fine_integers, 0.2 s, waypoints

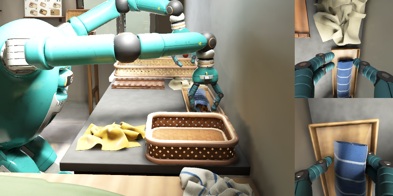R 688 -95 26, 3 0 -100, -100 0 -3, 49, tips 0 -33 146, 12 32 147, -12 33 147. L 638 217 137, 24 0 -97, 97 -1 24, 39, tips 0 29 146, 12 -28 147, -12 -27 147. Base. Camera 531 -1269 391, -4 96 -27, 100 4 0
68780,-9522,2567,-22063,22064,-430,4874,0,-3340,14573,1151,3226,14670,-1152,3262,14693,63776,21671,13732,20988,20833,2602,3935,0,2870,14576,1151,-2801,14721,-1152,-2749,14691,0,0,0

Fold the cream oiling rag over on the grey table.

68962,-9513,2569,-22084,22085,-392,5455,0,-3686,14573,1151,3522,14671,-1152,3521,14693,63776,21672,13735,20987,20833,2602,3955,0,2882,14572,1151,-2762,14714,-1152,-2685,14684,-12,-1,0
